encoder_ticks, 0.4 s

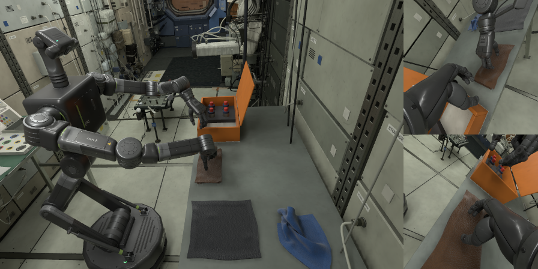R joints 71 4 -68 32 99 -68 -74, 590 -4 32, 0 2 -100, 1 100 2, 58, tips 15 10 124, 23 83 126, 6 83 125, -10 40 66, -21 39 59. L joints 61 38 -51 97 61 -74 11, 544 151 162, 0 1 -100, -82 57 1, 40, tips 15 -19 124, 24 -74 125, 6 -75 125, -10 -40 66, -21 -40 59. Torso joints 319. Base. Camera 687 -907 797, -10 83 -55, 99 7 -7
2850,2094,1275,2412,3175,1270,1210,58,15,10,124,23,83,126,6,83,125,-10,40,66,-21,39,59,2747,2486,1467,3148,2739,1203,2172,40,15,-19,124,24,-74,125,6,-75,125,-10,-40,66,-21,-40,59,319,0,0,2048

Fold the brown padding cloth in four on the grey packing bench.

2843,2087,1278,2395,3174,1274,1195,57,15,10,124,23,83,125,6,83,126,-10,40,66,-21,39,59,2747,2486,1467,3148,2739,1203,2172,40,15,-19,124,24,-74,125,6,-75,125,-10,-40,66,-21,-40,58,319,0,0,2048
